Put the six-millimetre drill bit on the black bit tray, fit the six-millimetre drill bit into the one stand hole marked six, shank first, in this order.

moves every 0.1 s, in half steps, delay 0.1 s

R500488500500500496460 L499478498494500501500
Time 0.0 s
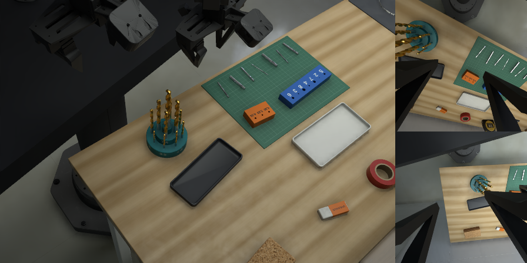C556 R474619358499600500563501578066 L520648394500600502564498577066

R501500506498502495460
R500518515494502492462
R506544532487506486500
R513562547478508481500
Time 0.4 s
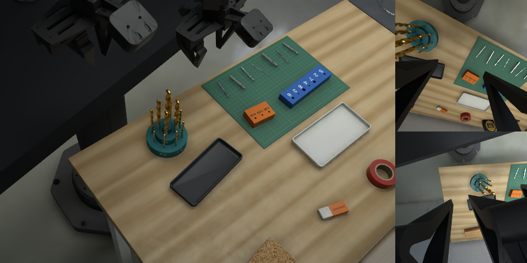C556 R474622359500600498564502576022 L520648394500600502564499577066

R519570555472510473500
R520572559469510470500
R521576556465510467500
R522578554464510468500
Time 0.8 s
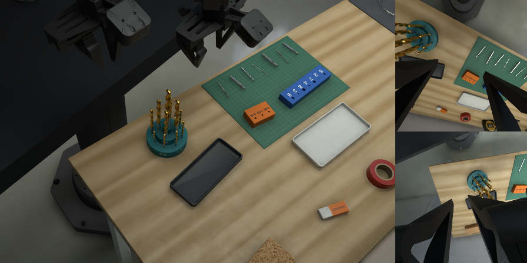C556 R477634367512598483571504571022 L520648394500600502564499577066

R524576553464510468500
R523574551464510468500
R523570551464512468500
R526568552463512466500
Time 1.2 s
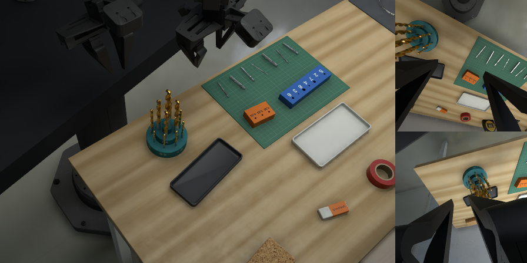C556 R480647376525589462577505563022 L520648394500600502564499577066

R527568554461512467500
R527566556462512469500
R527560556464512468500
R527554556466512469500
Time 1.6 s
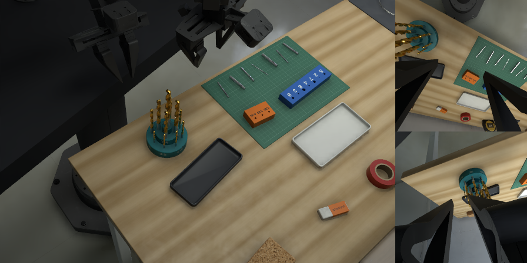C556 R483659384535574443583504556022 L520648394500600502564499577066

R528548547470510472500
R527540536476508476500
R523524522483506481500
R519508513
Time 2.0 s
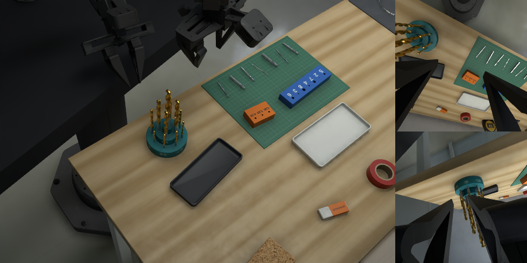C556 R486669390540559429587501550022 L520648394500600502564499577066

hold
hold
R509486505
R518490492499500494500
R531496477494500492500
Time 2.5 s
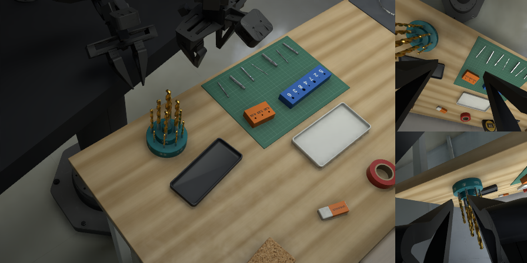C556 R487671391541555427587501549022 L520648394500600502564499577066

R550502455491500489500
R561504437488500488500
R561494431490500487500
R551486433
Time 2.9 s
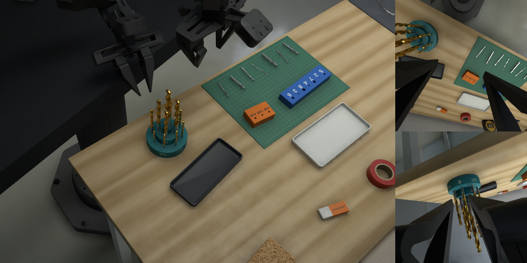C556 R493672386543551425587500549022 L520648394500600502564499577066

R536484449
R524484465500498496500
R516482482
R510480493
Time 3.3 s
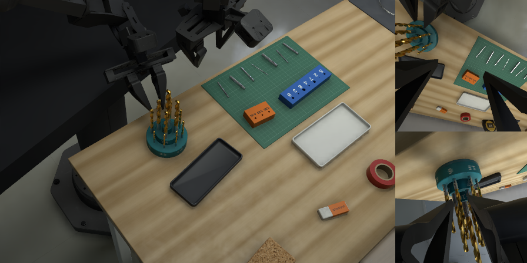C556 R499673377544547423587499549022 L520648394500600502564499577066

hold
hold
R504476500502500495478
hold
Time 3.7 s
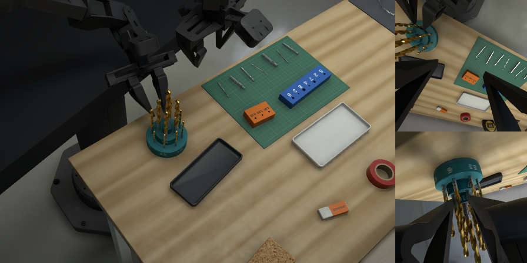C556 R500673376544547423587499549022 L520648394500600502564499577066

hold
hold
R504474500
R502468499
